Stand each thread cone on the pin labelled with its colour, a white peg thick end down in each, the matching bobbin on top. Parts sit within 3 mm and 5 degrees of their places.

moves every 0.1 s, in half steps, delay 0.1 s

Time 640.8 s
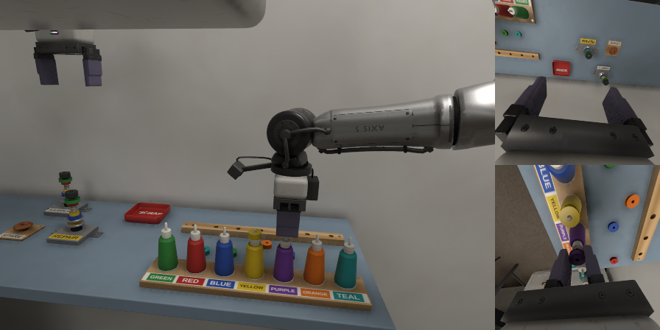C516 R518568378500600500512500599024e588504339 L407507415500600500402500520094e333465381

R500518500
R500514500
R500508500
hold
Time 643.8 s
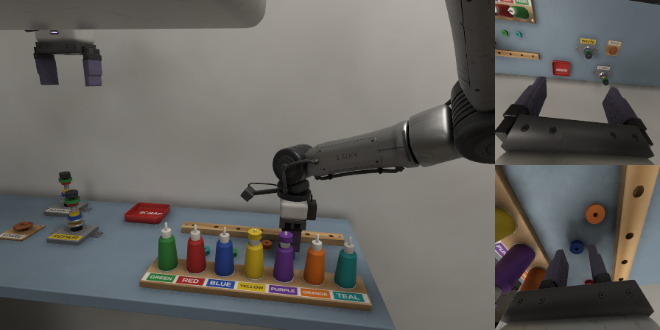C516 R524588401499600500512500599035e578510348 L407506415500600500402500520094e333465381

R500512500
R498526499
R499532497499500497500
R499528497501500498484
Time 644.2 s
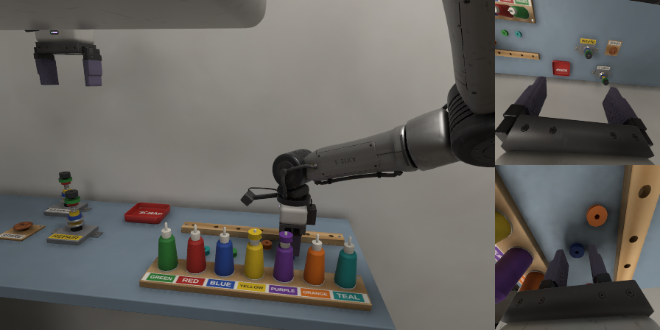C516 R524591401500600500512500599035e577511348 L407507415500600500402500520094e333465381

R500518500500500500500
R500510500
hold
hold
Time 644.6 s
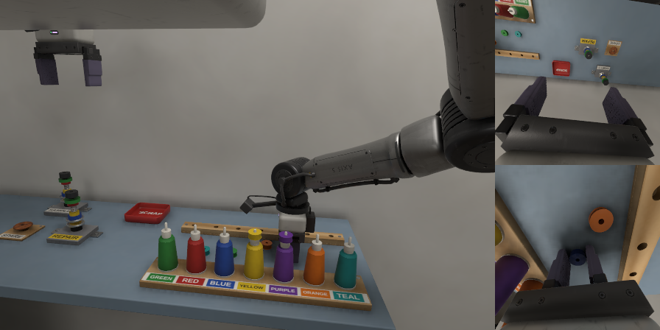C516 R524595401500600500512500599025e575513348 L407506415500600500402500520094e333465381

hold
hold
R502500501500500500494
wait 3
R498484499
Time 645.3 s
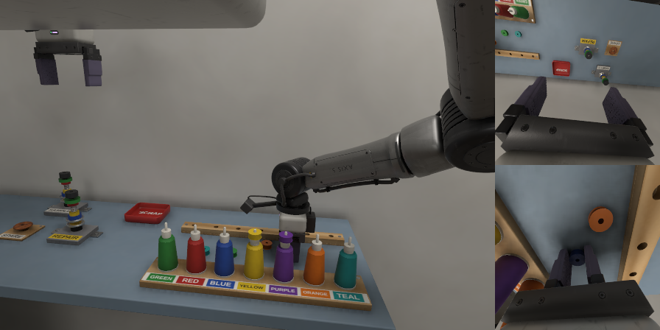C516 R524595401500600500512500599024e575513348 L407507415500600500402500520094e333465381

R497464498
R488440493
R476422486
R458418476
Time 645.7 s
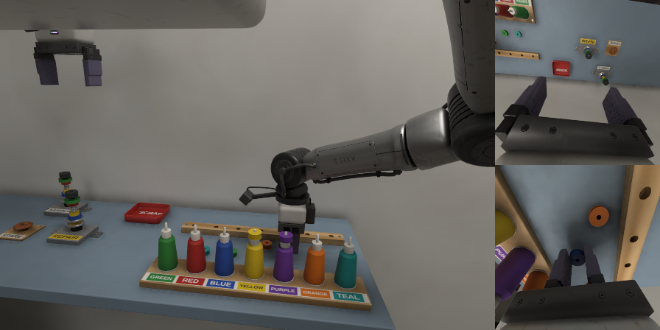C516 R523587400500600500512500599024e577510348 L407507415500600500402500520094e333465381

R444422470
R430432462
R423444458
R419456453
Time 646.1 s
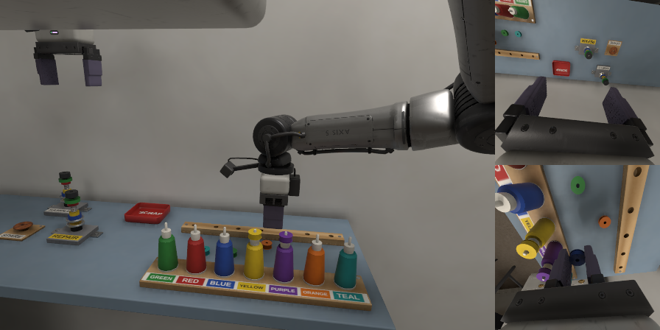C516 R511571394500600500512500599024e578507350 L407507415500600500402500520094e333465381

R419466453
R426480460
R442492469
R465506480
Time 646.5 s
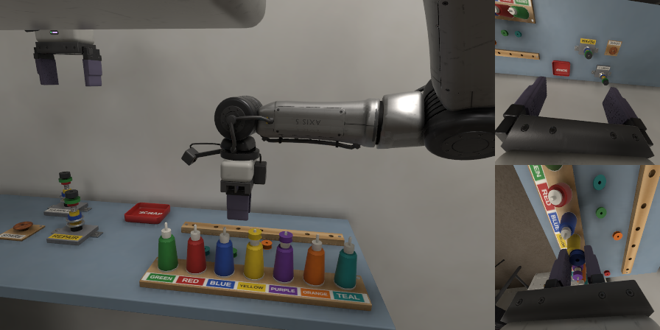C516 R495563384500600500512500599024e570511354 L407507415500600500402500520094e333465381

R485514489
R497514498
hold
hold
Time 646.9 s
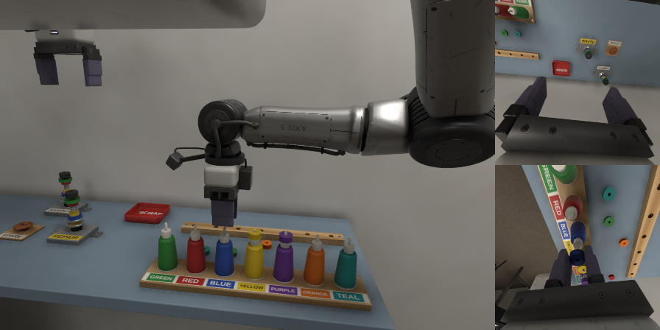C516 R490565381500600500512500599024e567513355 L407507415500600500402500520094e333465381

hold
hold
R500506500
R500512500
R500516500
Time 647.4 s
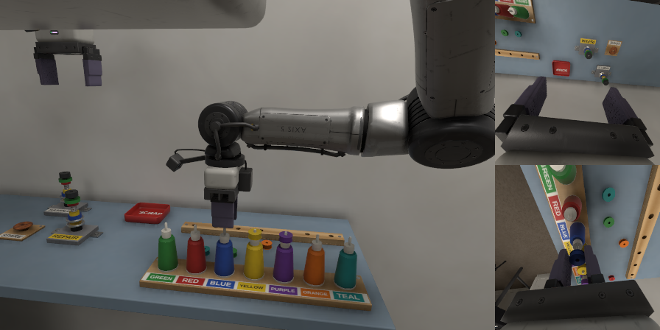C516 R490566381500600500512500599024e567513354 L407506415500600500402500520094e333465381

R500518500
R500518500
R500518500
R500514500
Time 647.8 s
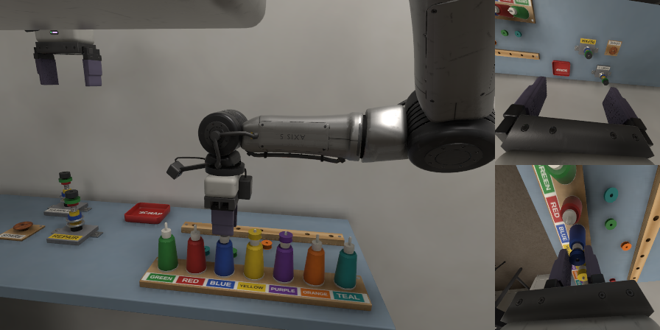C516 R490570381500600500512500599024e566515354 L407507415500600500402500520094e333465381

R500510500
hold
hold
R500500500500500500510
R500500500500500500508
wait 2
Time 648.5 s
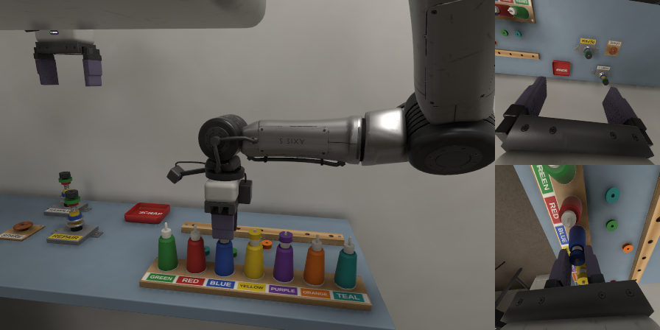C516 R490571381500600500512500599024e566515353 L407507415500600500402500520094e333465381

hold
hold
R500498500
R500488500
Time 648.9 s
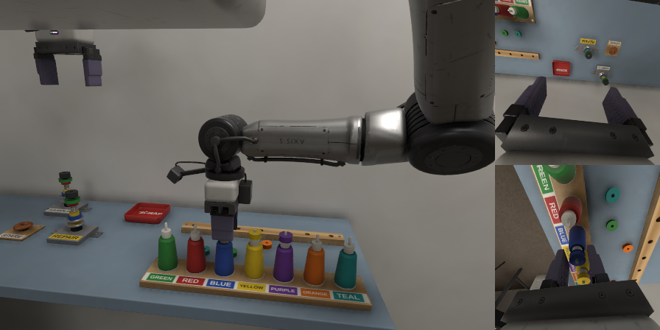C516 R490571381500600500512500599032e566515353 L407506415500600500402500520094e333465381

R500474504
R502466520
R504468537
R505492559
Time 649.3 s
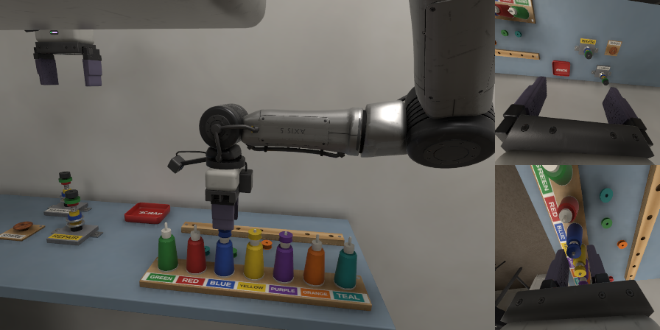C516 R490566384500600500512500599032e566513355 L407507415500600500402500520094e333465381

R507522571500500500503
R506554569
R506572554
R501578533
